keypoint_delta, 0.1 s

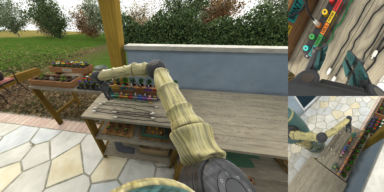R -319 528 754, 22 96 20, 10 18 -98, 56. Base. Head -36 35. Camera 615, 0 57 82, 100 0 0

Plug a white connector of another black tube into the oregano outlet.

R482504513486512479470502477 B500500500
